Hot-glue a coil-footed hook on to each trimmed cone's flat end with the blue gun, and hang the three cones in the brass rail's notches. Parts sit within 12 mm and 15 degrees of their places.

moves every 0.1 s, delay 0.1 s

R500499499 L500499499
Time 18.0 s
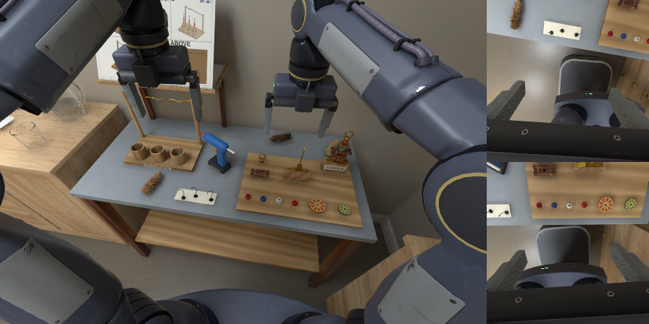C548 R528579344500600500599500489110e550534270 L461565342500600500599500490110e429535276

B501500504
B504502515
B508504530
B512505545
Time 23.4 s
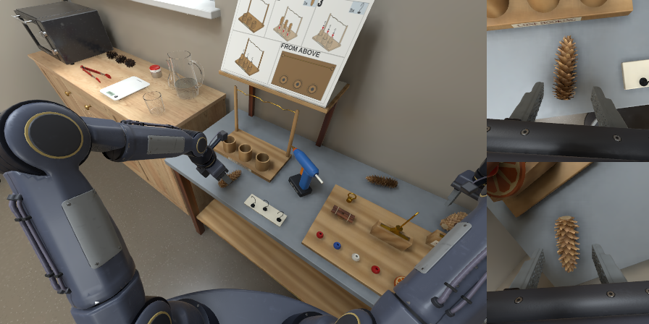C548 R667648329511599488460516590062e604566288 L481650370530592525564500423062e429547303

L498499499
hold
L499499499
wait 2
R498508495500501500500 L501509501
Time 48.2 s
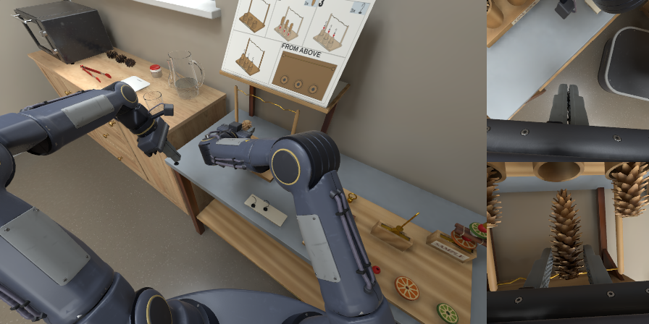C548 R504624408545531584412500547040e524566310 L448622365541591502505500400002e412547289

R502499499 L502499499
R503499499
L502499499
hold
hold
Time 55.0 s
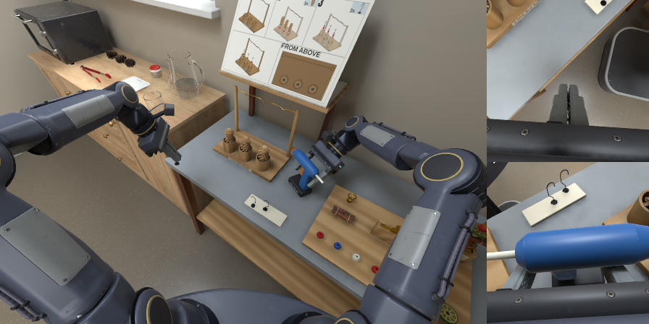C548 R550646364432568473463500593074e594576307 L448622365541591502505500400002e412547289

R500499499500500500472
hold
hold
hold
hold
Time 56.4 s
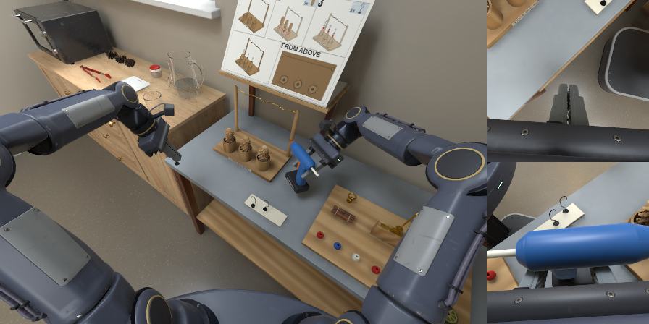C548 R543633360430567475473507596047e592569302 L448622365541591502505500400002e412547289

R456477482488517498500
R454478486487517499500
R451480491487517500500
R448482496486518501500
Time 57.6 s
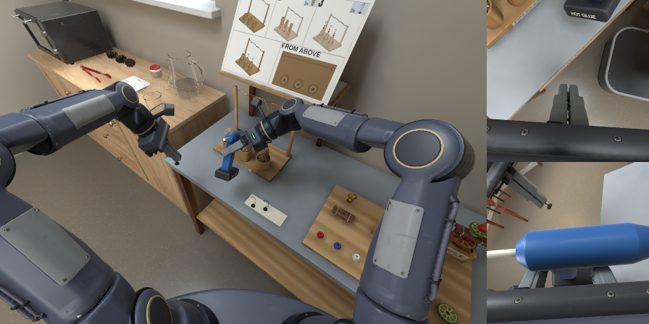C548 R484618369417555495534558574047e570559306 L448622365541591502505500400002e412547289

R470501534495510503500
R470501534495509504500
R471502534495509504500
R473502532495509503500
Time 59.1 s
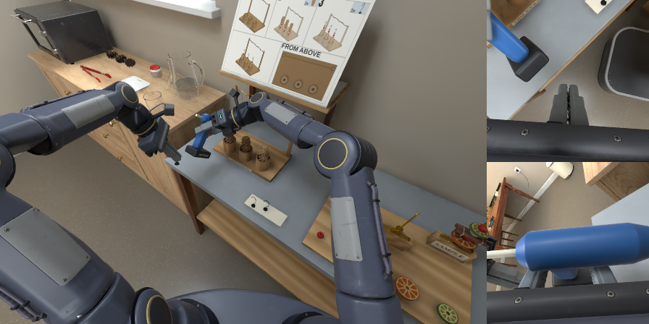C548 R463620394413548507544571556047e549576321 L448622365541591502505500400002e412547289

hold
hold
R504505501500501500500
R506510503500501501490
R505508502
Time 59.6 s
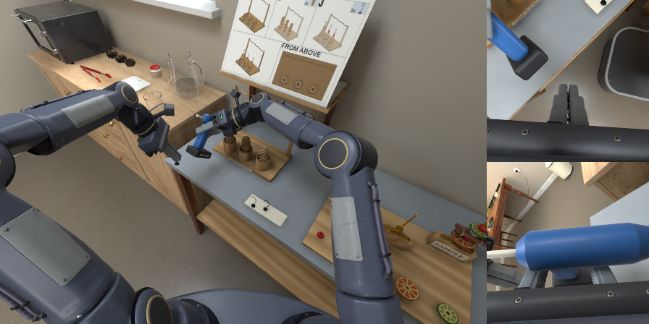C548 R464621395413549508544571555047e549576321 L448622365541591502505500400002e412547289

hold
hold
R501499499500500500505
hold
hold
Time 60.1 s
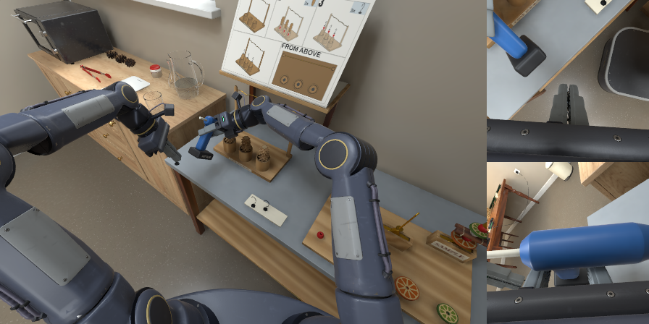C548 R464623395413548508544571555040e550577322 L448622365541591502505500400002e412547289

hold
hold
hold
hold
hold
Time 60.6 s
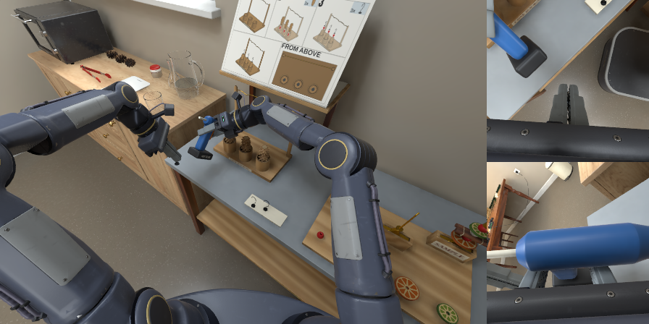C548 R464623395413548508544571555047e550577322 L448622365541591502505500400002e412547289

R500485494
R501471489
R515463486501500500500
R532464487
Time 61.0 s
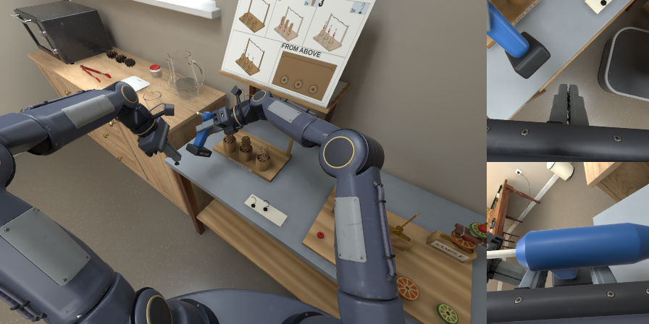C548 R465615392413548508544571555047e551574320 L448622365541591502505500400002e412547289

R542464488
R543466487 L503499501500499500500
R543467487 L511499514500494500500
R544466487 L521499528500487500500
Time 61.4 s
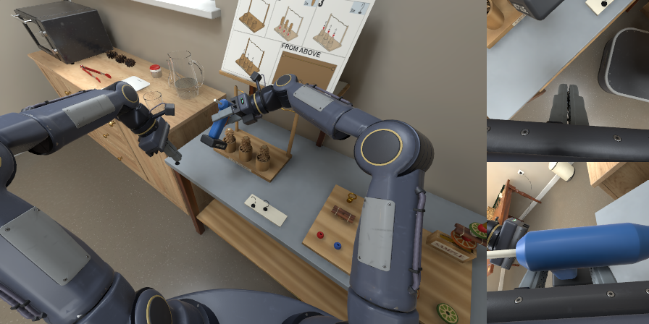C548 R482601387413548509544570556047e561563312 L449622366541591503506500400002e412547289

R544466487 L531499541500481501500
R542466486 L536499548500478501500
R542465486 L538499551501476500500
R543465487 L539499552501476500500
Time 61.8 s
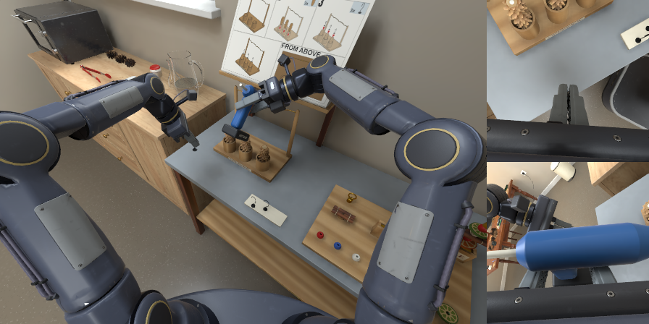C548 R499587382413548509544570555047e571555302 L462622384538592513534499406002e418550301

R544465488 L539499553501475500500
R544467490 L537499551501476500500
R542468492 L534499548501478500500
R538471493 L530499542501480500500
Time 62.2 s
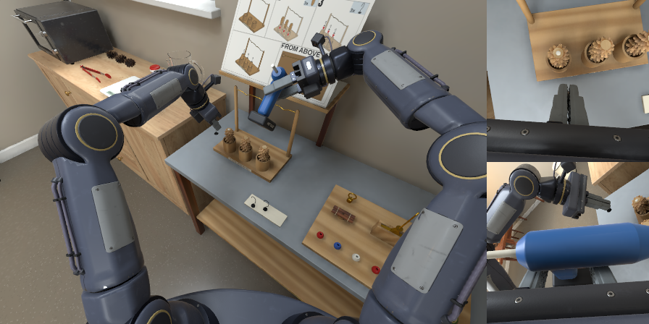C548 R518573377413548508544570556047e577552295 L478622406531592525564499423002e433557316

R529478494 L523499531502485500500
R519485496 L515498520501490500500
R508492497 L506498509501495500500
hold
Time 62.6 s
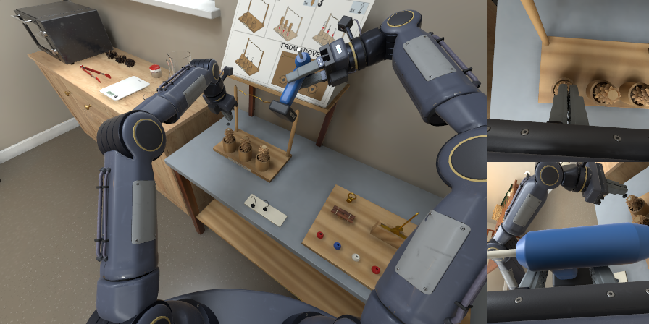C548 R529565375413548508544570556047e580552293 L487621418525592531578500437002e446566325

L499499499
hold
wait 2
R499499499 L498499499
R498499499
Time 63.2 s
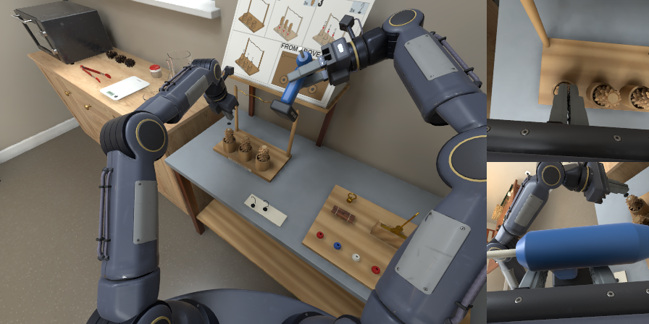C548 R529565375413548508544571556047e580552293 L488622419525591532578500438002e447566325

L498499499
hold
hold
hold
L500509499
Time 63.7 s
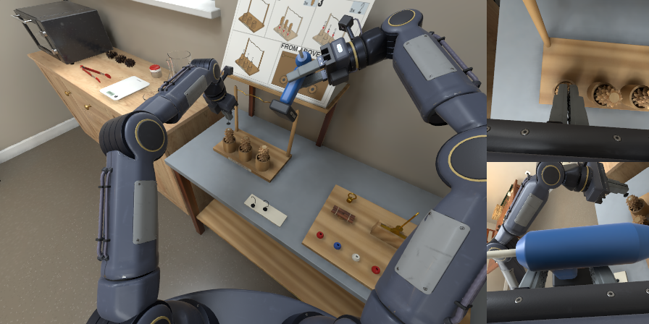C548 R529565375413548508544571556047e580552293 L487622419525591532578500438002e447566325

L500518498
L499519499
L499512499
L500506498
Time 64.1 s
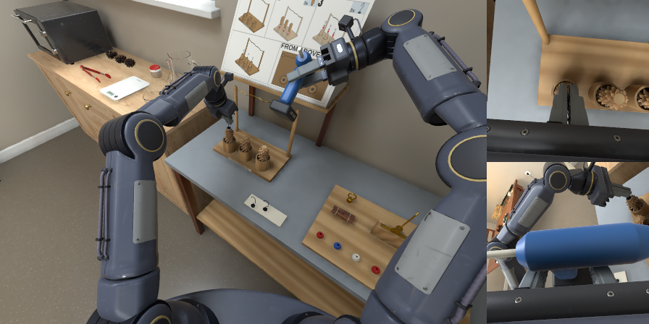C548 R529565375413548508544571556047e580552293 L487627419525591532578500438002e446567326

L500501499
hold
hold
L499501499500500500528
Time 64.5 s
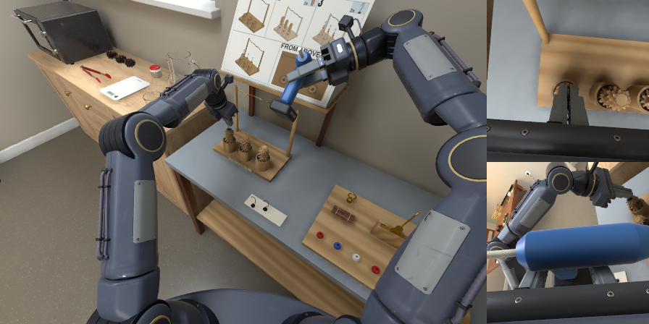C548 R529565375413548508544571556047e580552293 L487629419525591532578500438002e446567326

hold
hold
hold
hold
L500499498
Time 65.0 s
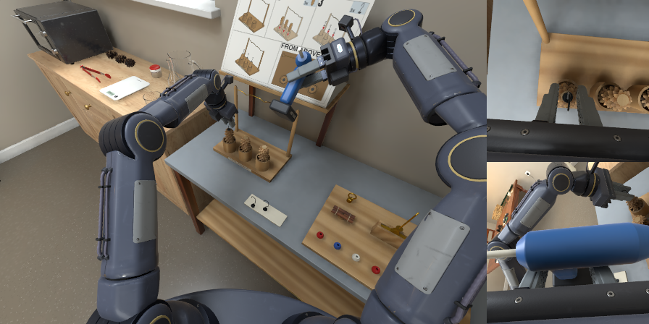C548 R529565375413548508544571556047e580552293 L487629419525591532578500438029e446567326

L499491497
L498477496
L500468489500503500500
L505470477499509501503
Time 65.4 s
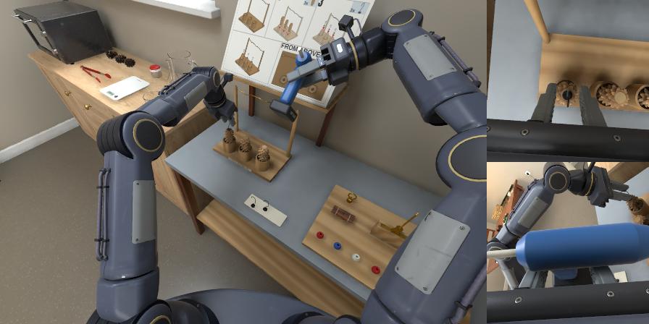C548 R529565375413548508544571556047e580552293 L486625418525591532578500438030e446566325

L511482464499517503500
L517495452499524504500
L521506445499528505500
L523513445499529505500
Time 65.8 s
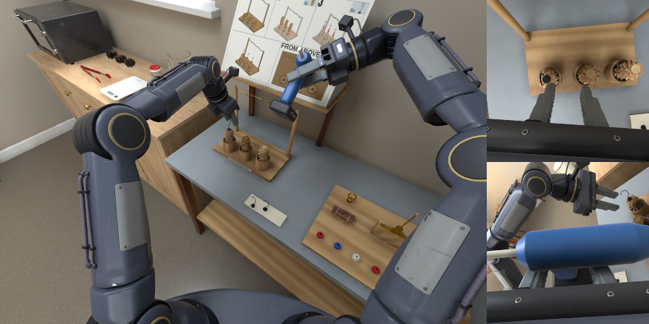C548 R529565375413548508544571556047e580552293 L491617404528593525562502421033e442557317

L524518447499529504500
L525523449499530504500
L525526449499530504500
L525527451499529504500
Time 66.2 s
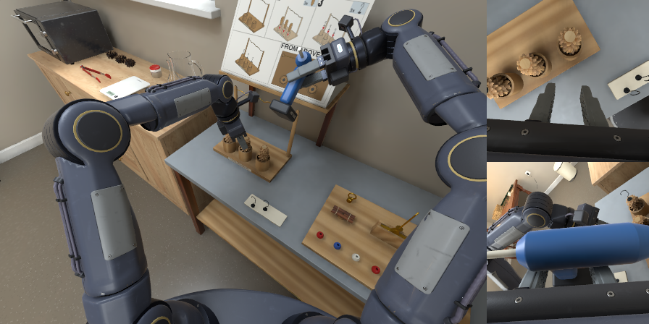C548 R529565375413548508544571556047e580552293 L501625381530595512522505403033e439552312

L525527449498529505500
L524527449498528505500
L522525451499527504500
L518522456499524503500
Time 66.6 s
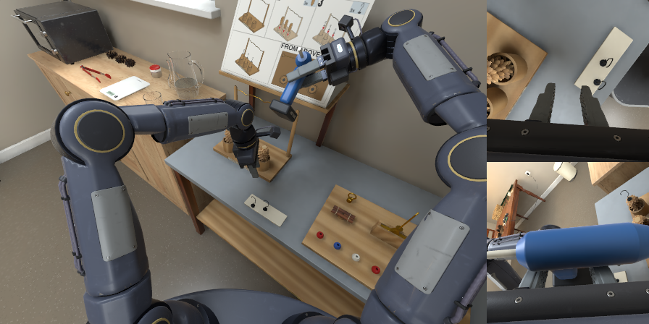C548 R529565375413548508544571556047e580552293 L511637360525597498479503402033e442552312

L515517463499520503500
L511512474499514502500
L505506486499508501500
L501502493
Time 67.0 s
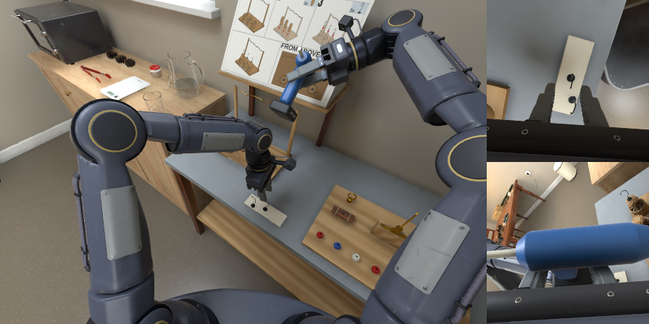C548 R529565375413548508544571556047e579552293 L518645344519598490451501413033e446553314

hold
hold
hold
L500508499
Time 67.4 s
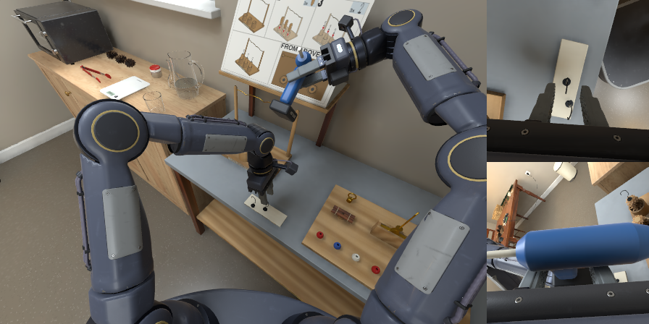C548 R529565375413548508544571556047e580552293 L518646343518598489449500414033e446553314

L501517499
L501521498
L501520499
L501519498
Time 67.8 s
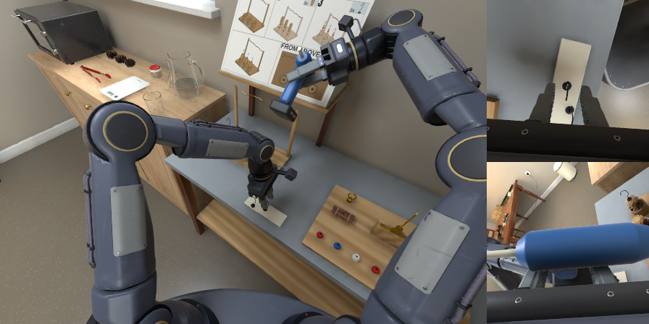C548 R529565375413548508544571556047e580552293 L519653343518598489449500414033e448556316

L500516498
L500509498
hold
hold
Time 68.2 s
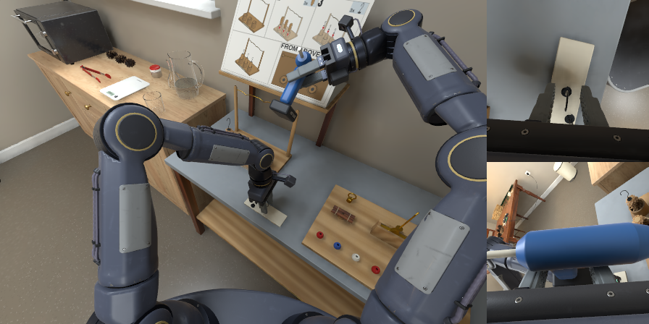C548 R529565375413548508544571556047e580552293 L519659342518598489449500414033e450558319

L499499500501500500467
hold
hold
hold
hold
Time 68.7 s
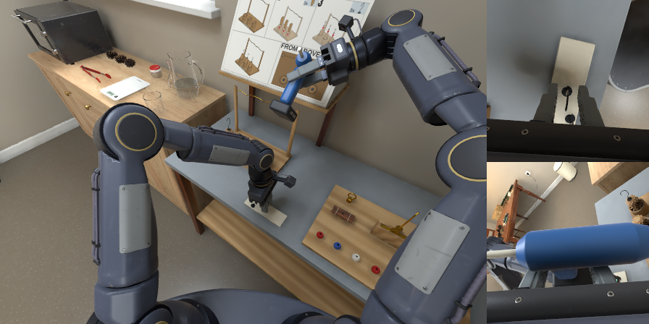C548 R529565375413548508544571556047e580552293 L519659342518598490449500414019e450558319

hold
hold
hold
L500486499
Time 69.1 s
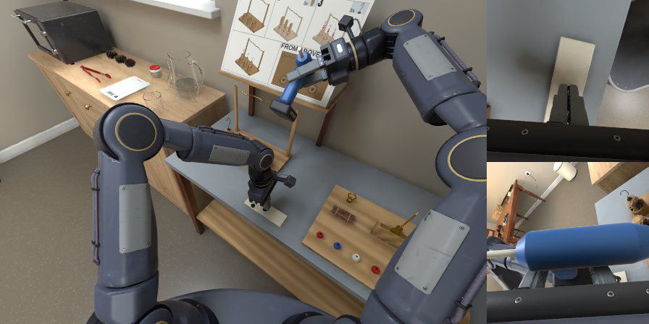C548 R529565375413548508544571556047e580552293 L519659342518598490449500414002e450558319

L500473499
L499464497
L499462491
L498474474
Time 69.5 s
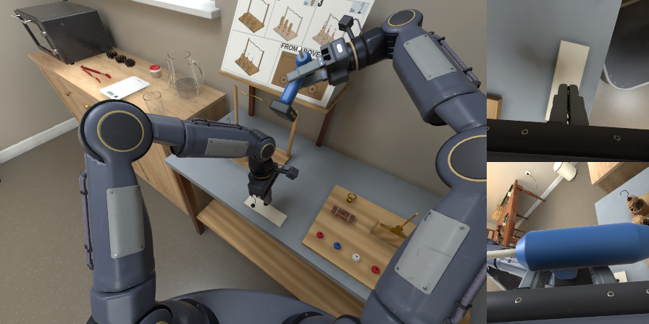C548 R529565375413548508544571556047e580552293 L519647342518598490449501414002e447554315

R498500499 L497489459499500501500
R488509498 L496497457
R477520498 L496499464500500500500
R469529499e493497500 L497499473
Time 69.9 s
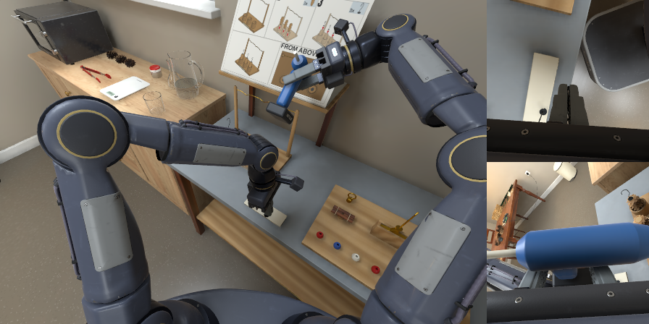C548 R525568375413548508544571555047e579552293 L517642327517598490449500414002e444547307

R465534500 L498500481
R463536500 L499500490
R464536501
R465537503
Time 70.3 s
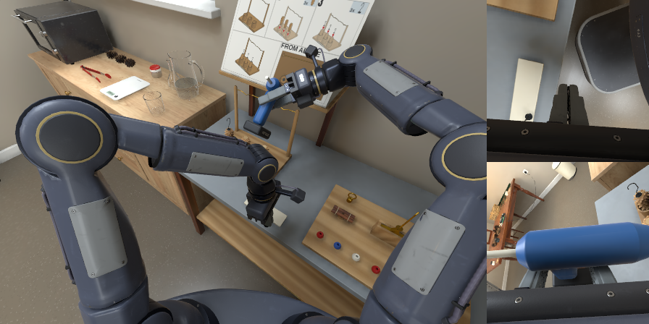C548 R511583376413548508544571556047e577551294 L517642320518598490449500414002e443545303

R467537504
R468537504
R469536505
R471534504
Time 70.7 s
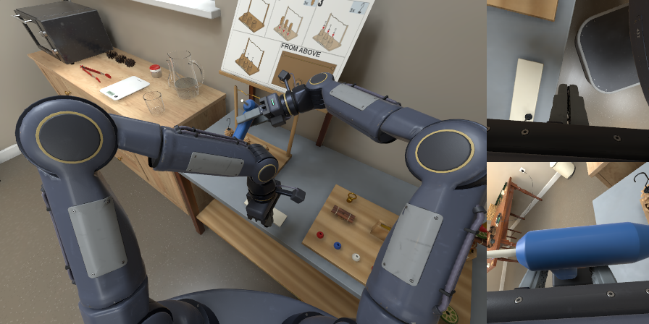C548 R496599378413548508544571556047e573554300 L517642320518598489449500414002e443544303

R472532503
R473530503
R474529503
R481523502
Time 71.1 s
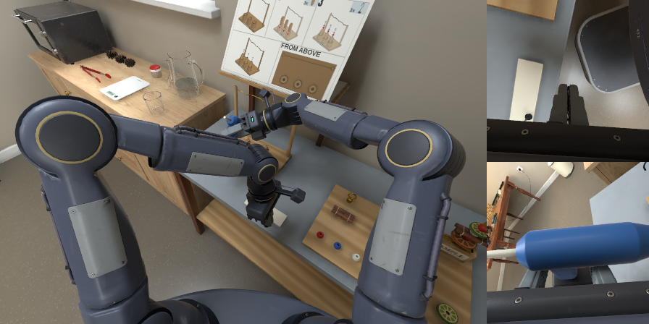C548 R484614380413548508544571556047e569560308 L517642320518598489449500414002e443544303

R488515501
R494506500
hold
hold
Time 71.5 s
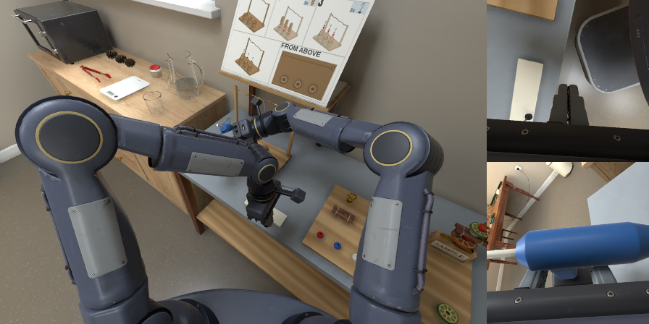C548 R480619381413548508544571556047e566564311 L517642320518598489449500414002e443544303

R500499499
hold
hold
hold
L501499499
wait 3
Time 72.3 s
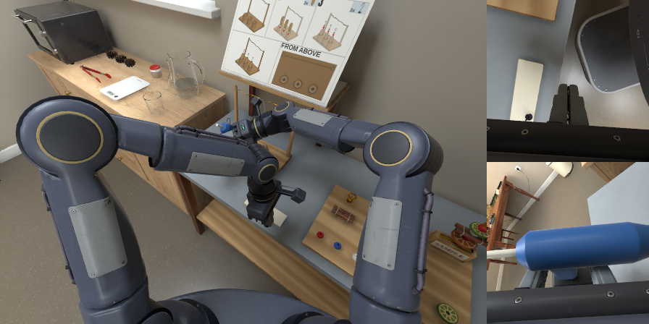C548 R480619381413548508544571556047e566564312 L517642320518598489449500414002e443545303

R502505500
R503509502500500499490
R502507502
hold
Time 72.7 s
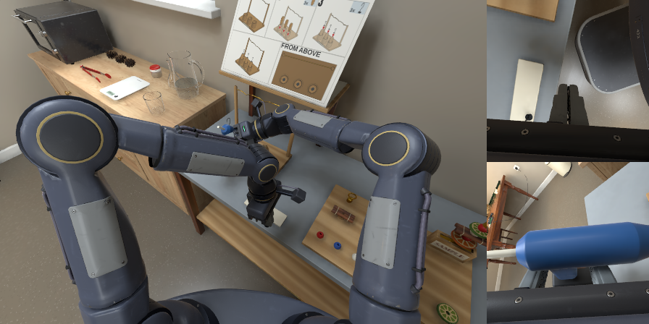C548 R480622382413549508545570555047e566565312 L517642320518598489449500414002e443545303

hold
R500499498500500500506
hold
R500499499
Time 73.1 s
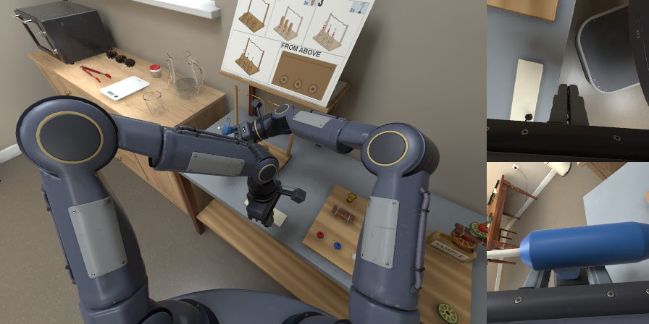C548 R480623382413549508545570555040e566566313 L517642320518598489449500414002e443544303

hold
hold
R500499499500500500497
hold
R500498499500500501508
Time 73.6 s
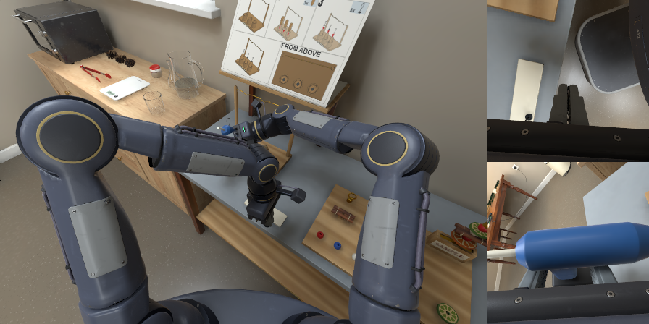C548 R480623382413549508545570555047e566566313 L517642320518598489449500414002e443545303

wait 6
R501498499
hold
hold
R500499499
hold
R500497498
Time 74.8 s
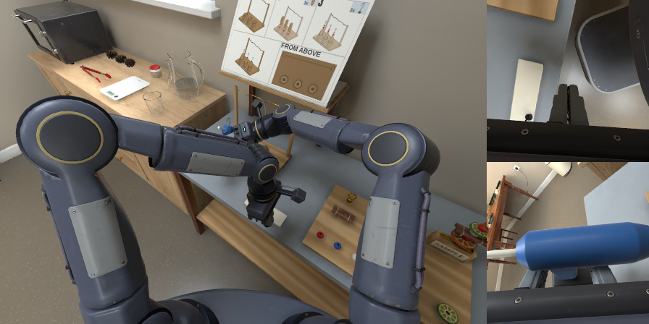C548 R481622382413548508544571555047e566566313 L517642320518598489449500414002e443545303

R499487494
R502477488
R518480482
R536490479
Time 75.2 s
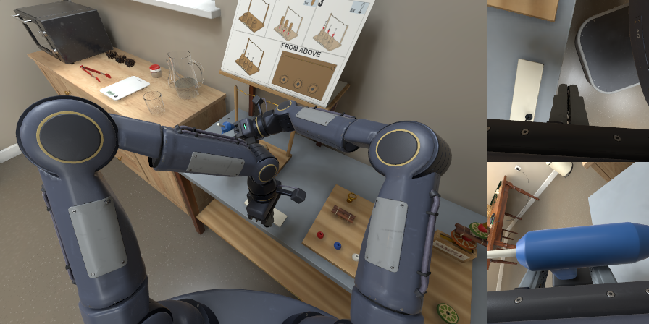C548 R482616379413548508544570555047e567562310 L517642320518598489449500414002e443545303

R546497480500499500500
R549499481
R550501484
R551502487e521494482
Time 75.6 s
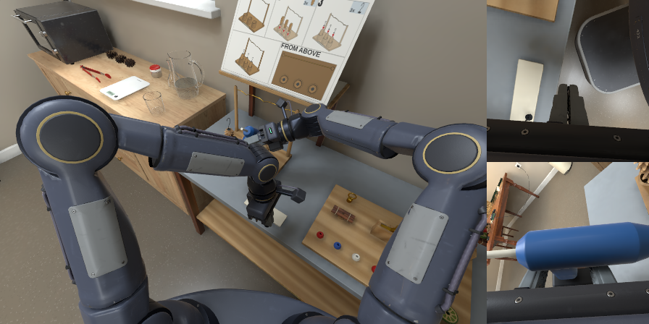C548 R501615371413549508544570556047e578557300 L517642320518598489449500414002e443545303

R551503491
R551504493
R551505493
R551503492 L499499502500499500500
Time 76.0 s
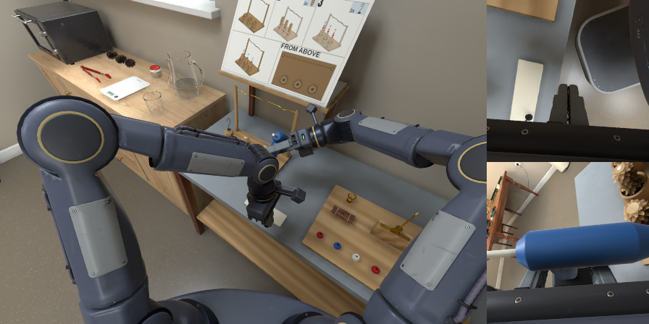C548 R522618367413549508544570556047e586556293 L517642320518598489449500414002e443545303

R547502491 L497496515500492500500
R541502491 L494492531500484500500
R531502492 L492488546500478500500
R521501494 L490487554500474500500
